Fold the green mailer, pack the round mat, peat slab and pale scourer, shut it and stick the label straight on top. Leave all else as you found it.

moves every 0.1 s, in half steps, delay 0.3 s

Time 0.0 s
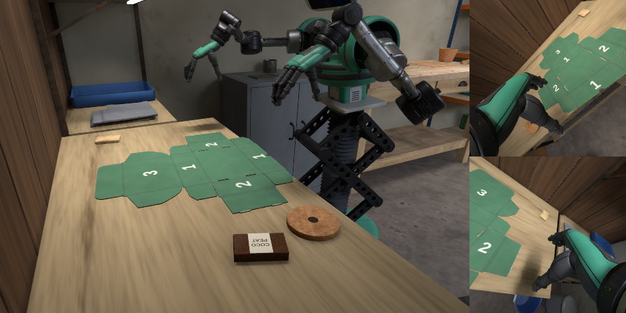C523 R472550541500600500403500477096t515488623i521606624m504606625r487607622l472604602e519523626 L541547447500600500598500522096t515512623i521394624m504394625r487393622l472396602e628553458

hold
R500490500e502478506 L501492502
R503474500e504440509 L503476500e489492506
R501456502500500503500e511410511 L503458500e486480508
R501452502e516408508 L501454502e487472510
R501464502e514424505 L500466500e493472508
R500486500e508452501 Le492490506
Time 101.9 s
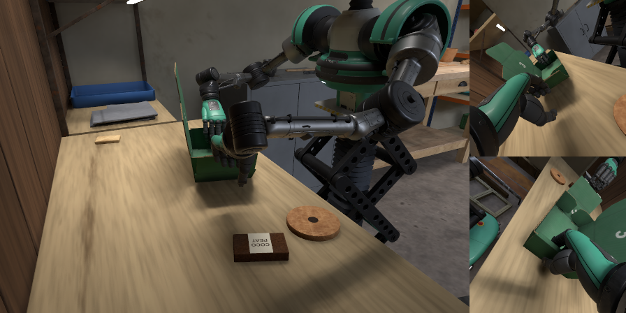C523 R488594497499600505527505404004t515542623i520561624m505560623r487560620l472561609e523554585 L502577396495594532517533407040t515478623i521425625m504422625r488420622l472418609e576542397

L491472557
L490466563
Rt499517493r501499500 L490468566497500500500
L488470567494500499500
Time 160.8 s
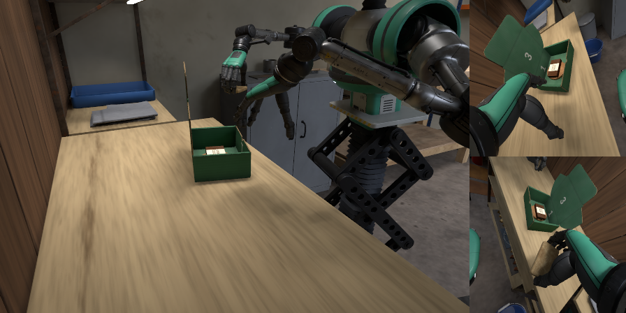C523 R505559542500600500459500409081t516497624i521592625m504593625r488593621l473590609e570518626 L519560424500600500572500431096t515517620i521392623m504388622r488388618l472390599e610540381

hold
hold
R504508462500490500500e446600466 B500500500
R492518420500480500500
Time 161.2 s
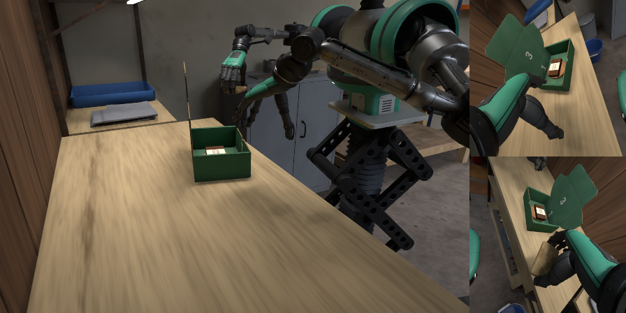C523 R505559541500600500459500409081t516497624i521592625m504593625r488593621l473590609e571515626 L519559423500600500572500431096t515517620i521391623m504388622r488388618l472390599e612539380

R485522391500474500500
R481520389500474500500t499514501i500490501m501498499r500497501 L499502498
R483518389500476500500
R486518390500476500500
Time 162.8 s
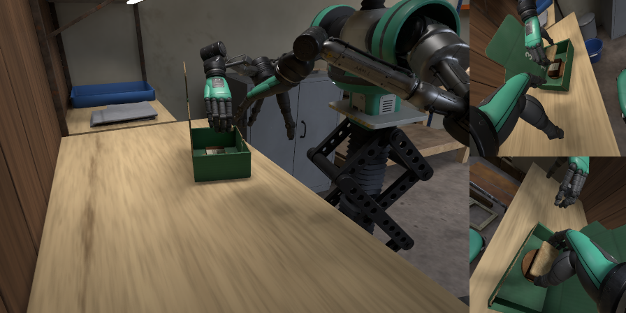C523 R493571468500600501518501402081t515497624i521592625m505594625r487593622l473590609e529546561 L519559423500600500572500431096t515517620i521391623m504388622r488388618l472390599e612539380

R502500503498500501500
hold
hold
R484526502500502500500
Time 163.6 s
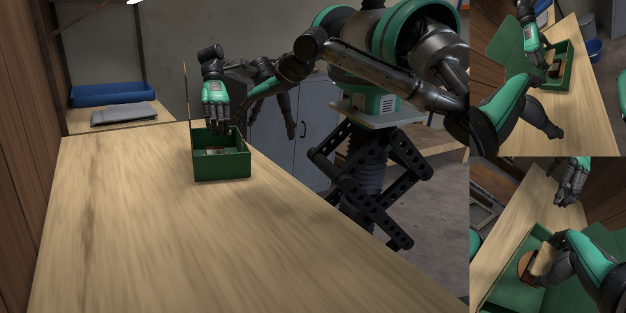C523 R490574467500600500518500402081t515497624i521592625m505594625r487593622l473590609e529546558 L520559423499600500572500431096t515517620i521391623m504388622r488388618l472390599e612539380

R506536501
R506522501
R503514500
R503510500
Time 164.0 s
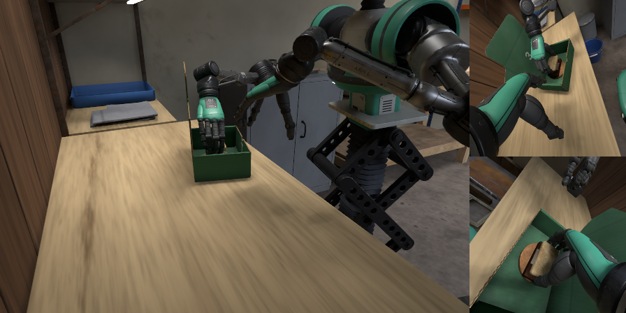C523 R488586467500600500518500402081t515497624i521592625m505594625r487593622l473590609e531549556 L519559423500600500572500431096t515517620i521391623m504388622r488388618l472390599e612539380

R503504500
hold
hold
hold
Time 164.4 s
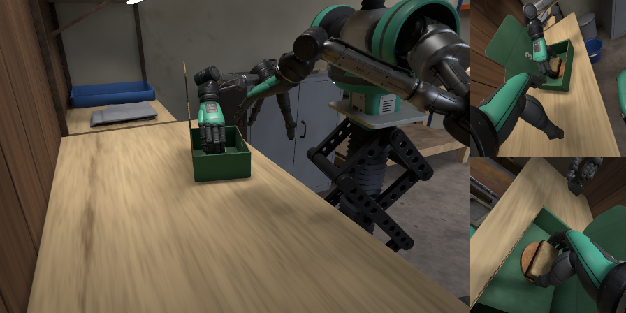C523 R488589467500600500518500402081t515497624i521592625m505594625r487593622l473590609e532551556 L520559423500600500572500431096t515517620i521390623m504388622r488388618l472390599e612539380

hold
R502498503
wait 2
R504500502
hold
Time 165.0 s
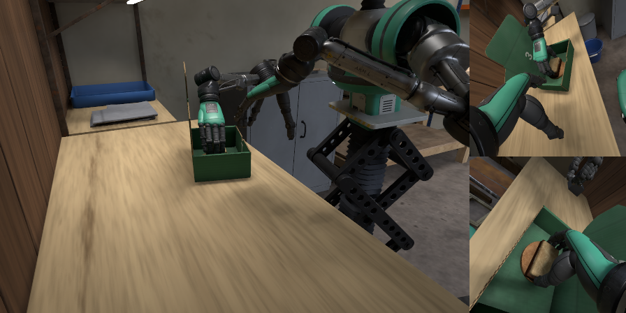C523 R488588467500600500518500402081t515497624i521592625m505594625r487593622l473590609e532551556 L519559423500600500572500431096t515517620i521390623m504388622r488388618l472390599e612539380

Rt501513501m499498500
Rt500507501i500495500m500499500r500499500
Rt499500500i500500501m501500500r500501500
Rt500499500i500501500m501501500l500501500
Rt500499500i500501500m500502500r500502500l500502499
Rt500498500i500502500m500503500r500502500l500503499
Rt500498500i500503500m500503500r500503500l500504499
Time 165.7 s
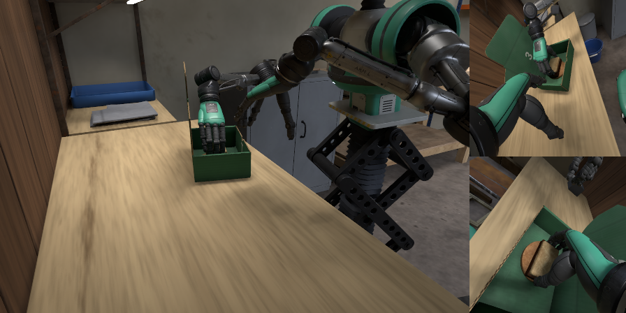C523 R488588467500600500518500402082t515496624i521593625m504594625r487594622l473590609e532551557 L519559423500600500572500431096t515517620i521390622m504388622r488388618l472390599e612539380

Rt500493499i500509499m500508500r500508500l500510496
Rt500495499m499508500r500508500
Rt500497500l499507497
Rl499506497
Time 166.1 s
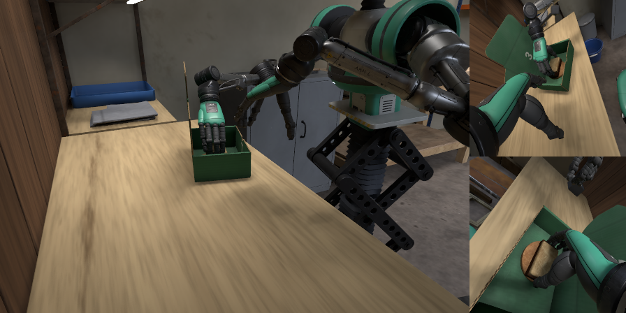C523 R488588467500600500518500402088t515494624i521596626m505597625r487596622l473592608e532551557 L519559423500600500572500431096t515517620i521390622m504388622r488388618l472390599e612539380

Rl499504498
hold
R503498500
R503494500
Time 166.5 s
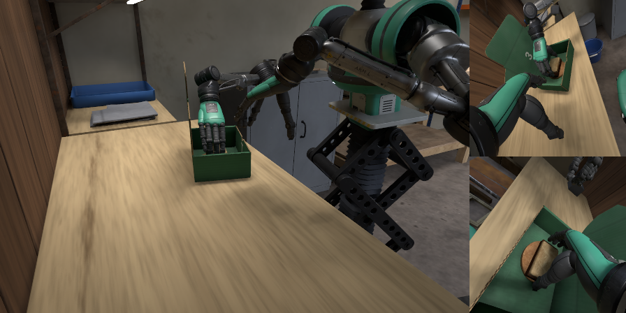C523 R488588467500600500518500402096t515489623i521604625m504605625r487604622l472602604e532551557 L520559423500600500572500431096t515517620i521390622m504388622r488388618l472390599e612539380

R503480500
R504460502
R504440502
R504424499
R503436500
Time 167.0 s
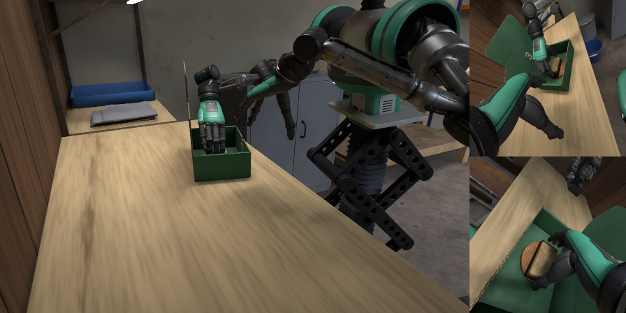C523 R488587467500600500518500402096t515489623i521604625m504605625r487604622l472603603e531550557 L519559423500600500572500431096t515517620i521390622m504388622r488388618l472390599e612539380

R503464500
R504492502
hold
R503500500
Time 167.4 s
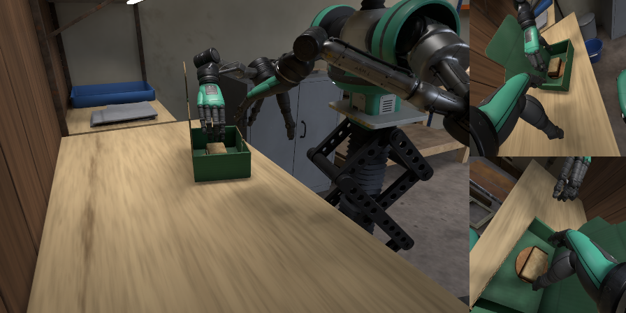C523 R488574467499600500518500402096t515489623i521604625m504605625r487604622l472603603e529546556 L520559423500600500572500431096t515517620i521390622m504388622r488388618l472390599e612539380

Li501496498
Li501497498r500501501
Lt501498501i502500500m501502501r500522503l501508505
Lt501496502i502503501m501503502r500555490l503538508
Lt500495503i502503501m502505503r502567460l507565488
Lr503544450l506558459
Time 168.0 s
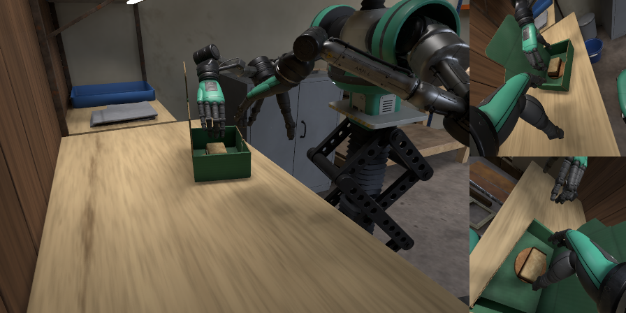C523 R488573467500600500518500402096t515489623i521604625m504605625r487604622l472603603e529545556 L519559423500600500572500431096t515517620i521390622m504388622r488388619l472390599e612539380

Lt500498501r502516464l507528455
Lr501502487l501504473
hold
Lr500500498
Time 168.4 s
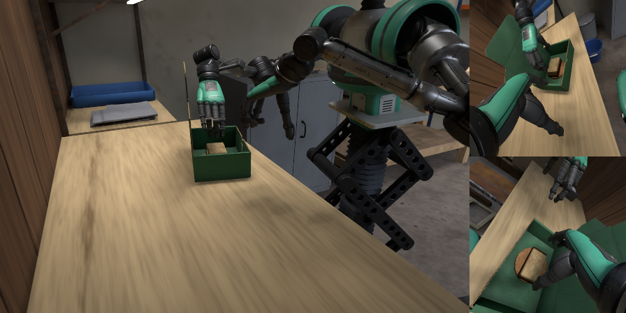C523 R488573467500600500518500402096t515489623i521604625m504605625r487604622l472603603e529545556 L519559423500600500572500431096t515513623i523397625m506393625r489458584l478457587e612539380

Lr500499495l500500499
hold
Lr500500498
Rr500499500
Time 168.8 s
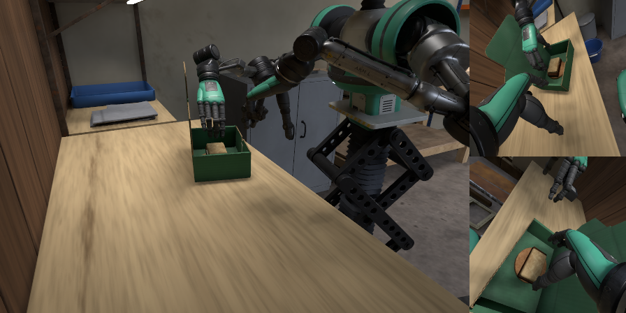C523 R488573467500600500518500402096t515489623i521604625m504605625r487604622l472603603e529545556 L520559423500600500572500431096t515512623i523398625m506394625r490460570l479461560e612539380

Ri501501500m501500501r500480500l501492504
Rt500499500i502502500m502501501r501452487l503464505
Ri502502500r502441457l507440485
Ri502501500m502501500r502461448l506449459
Rr502486464l504475456
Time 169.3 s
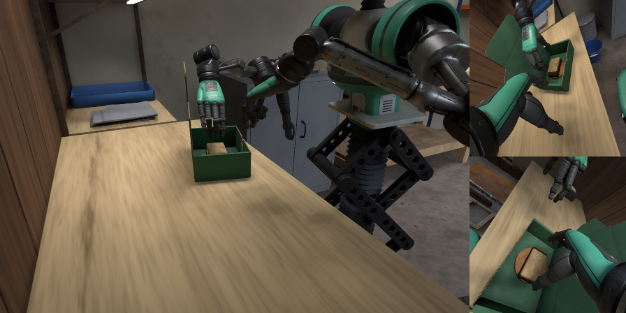C523 R488573467500600500518500402096t515489623i521604624m504605625r487598622l472601604e529545556 L519559423500600500572500431096t515512623i523398625m506394625r490460567l479461560e612539380

Rr501499487l501496475
hold
Rr500500498l501500498
Rr500500498l500500498
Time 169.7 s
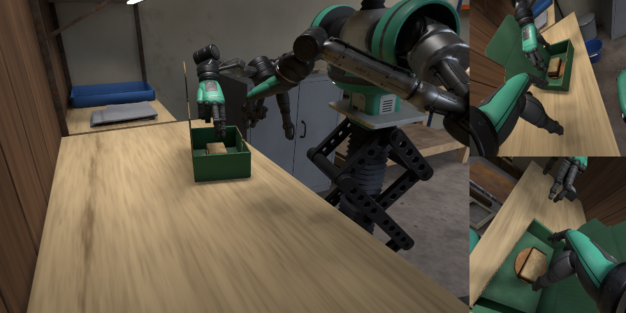C523 R488573467500600500518500402096t515488623i524606624m506606626r490540572l479538571e529545556 L519559423500600500572500431096t515512623i523398625m506394625r490460567l479461560e612539380

Rr500500498l500500498
R503498508499502498500t500507501i500497501m500497500r500500498l500501497 L502500499502498499500t500492502i501501500m500503500
R504488535494512492500t500512501i500492501m500492500e502500529 L489490499512492496500t500486502i501506500m500509500
R503476566489524483500t500515501i500489501m500488500 L473480498525484493500t500484501i500509499m500512500
R501470587486532478500t500512500i500488500m500488500 L462472499531480491500t500488500i500507499m500512500
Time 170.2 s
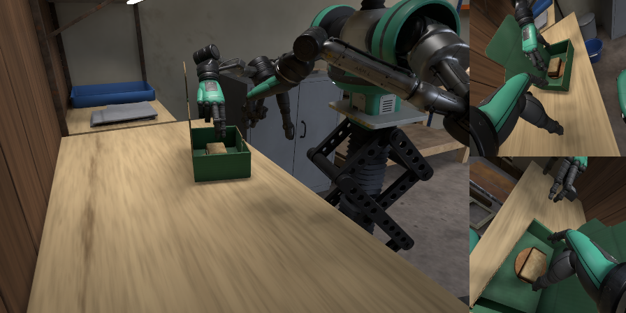C523 R488573467500600500518500402096t515488623i524606624m507606625r490540568l479538562e529545556 L519559423500600500572500431096t515512623i523398626m506394625r490460567l479461560e612539380

R502470592486532478500t500512500i500489500m500488500 L459472499533480490500t500491499i500508499m500512500
R504470590484530479500t500514500i500489500m500488500 L460472498533480490500t500489500i500511500m500512500
R505470589484530479500t500516500i500489500m500488500 L462474496533478490500t500486500i500512500m500512500
R505470589486532478500t500512500i500489500m500488500 L462474496531478491500t500488500i500512500m500512500
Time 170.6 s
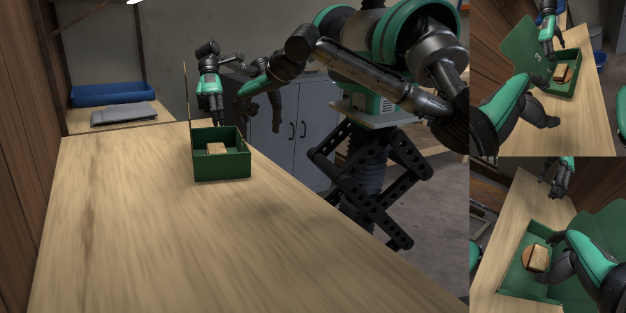C523 R489568480510599492501492400072t515505624i524592625m507592625r490540567l479539560e531547567 L513555423504599516579507439072t515494625i524408625m506408625r490460567l479461560e607542381

R505470589486532478500t500509500i500488500m500488500 L462474499531478491500t500491500i500512500m500512500
R504470590486530478500t500502500i500489500m500489500 L462474499531478491500t500502500i500501500m500502500
R504472590486530478500t500502500i500494500m500494500 L462476499533478490500t500495499i500503499m500503499r500500498l500500499
R504472590486530478500i500499500m500499500e540490562 L463476498533478490500t499500500i500503500m500502500r500500499l500501500
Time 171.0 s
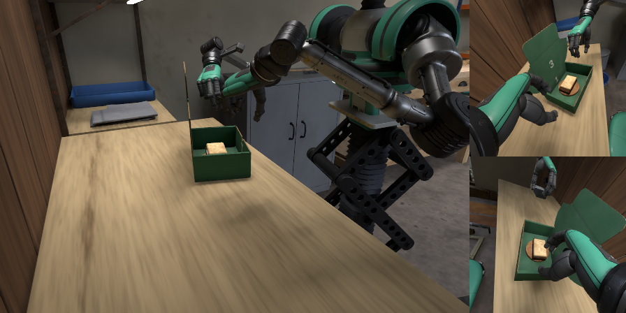C523 R490562497520595478477483404041t515522625i524578626m507577626r490540566l479539560e538550584 L505549424507592539588513454042t515480624i524423625m506423625r490460567l479461560e600545384

R505472589486530478500t500507499i500497499m500498499r500501498l500500499 L463476498533478490500t500496500m500505500
R506472591486530478500t500501500i500498500r500500499 L463474498531478491500t500497500i500504500m500504500
R505470589486532478500i500499500m500499500 L462474499532478493500t500494499l500500499
R502474582486532478500r500500501 L463476501534478492500t501486497i499506499m500506498r500499498l501499498
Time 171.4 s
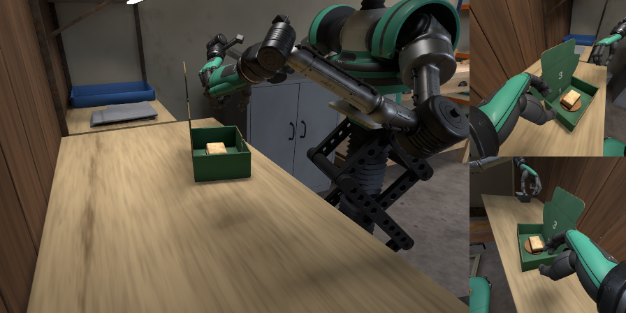C523 R490556514528589464455479413030t515525625i524570626m507569626r490540566l479539560e548550599 L497544424506580559594515471035t515478624i524429625m506428625r490460565l479461559e594547387

R497478568484530479500l500500501 L464478500533478490500t500499500i500501500m500501500r500500501l500499500
R485484547484530479500 L464478500533478490500t500495499i500503499m500503499r500500499l500500499
R472488526486530478500 L463476498531478491500t499507502i501498501m500498502r500500501l500500501
R459492499486530478500 L463476501533478490500m500498501
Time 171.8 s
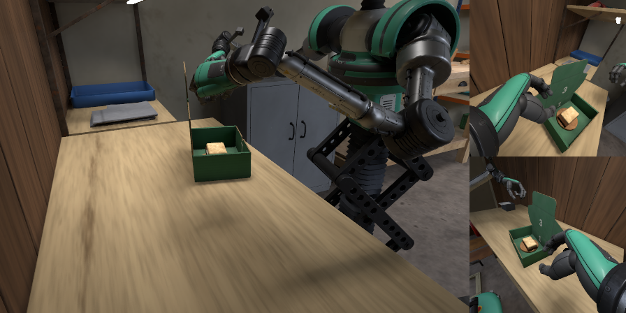C523 R491550530531580449434479428028t515526625i524568625m507568625r490540566l479539559e559546611 L488538425500564577598513489019t516468623i523434625m506434624r490460565l479461558e590549390

R449496479486530478500 L462476499533478490500
R440500461486530478500 L463478501533480490500
R436502453484532479500 L466478501531480491500
R434504447484532479500 L481486502519486495500
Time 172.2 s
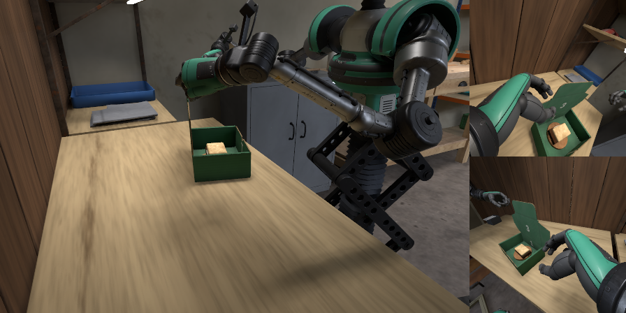C523 R484547532530570435418483445028t515525625i524568625m507568625r490540566l479539560e563545614 L480533425492546588600507506026t515473624i524432626m506432625r490460566l479461559e586550392

R436504446487532480500 L496494501
R436502446487532480500
R440502448487530483500 L506500501500500500500
R462502466491520489500
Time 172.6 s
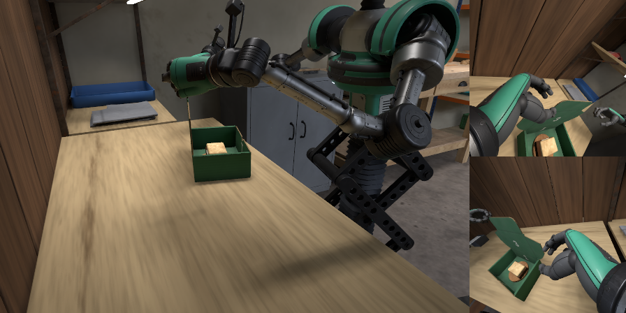C523 R470547523524558422406492465028t515525625i524568625m507568625r490540566l479539560e555548607 L473529425484531594599500517028t515474625i524432626m506432625r490460566l479461559e583552395

R486502485 L503500500
hold
hold
hold
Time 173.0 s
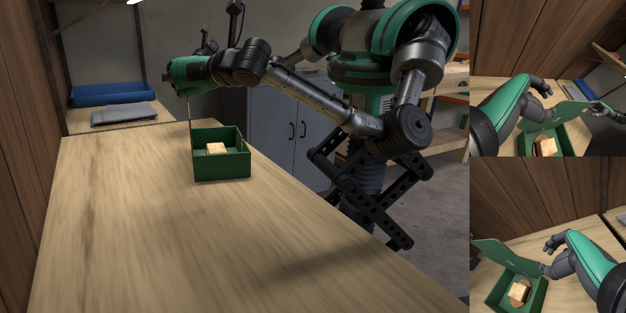C523 R459547514516550415402501482028t515525625i524568625m507568625r490540566l479539560e548550599 L473529425484531594598500517028t515474625i524432626m506432625r490460566l479461559e584552395

hold
hold
R503502500 L504500502
hold
hold
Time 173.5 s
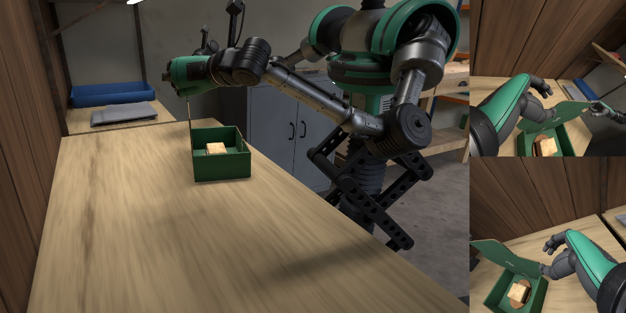C523 R459547514516550415402500482028t515525625i524568625m507568625r490540566l479539560e548550599 L473528425484531594598500517028t515474625i524432626m506432625r490460566l479461559e583552395

hold
L501512534500500503500
L497524568501500504500
L494528578501500504500
L495520559
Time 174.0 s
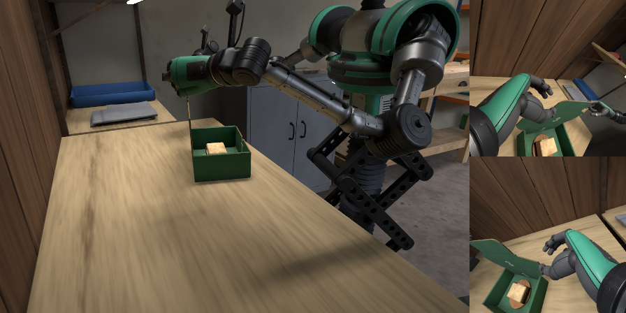C523 R459547514516550415402500482028t515525625i524568625m507568625r490540566l479539560e548550599 L474528426484531594598500517028t515474625i524432626m506432625r490460566l479461559e583552395

L497510532
hold
hold
L504500499
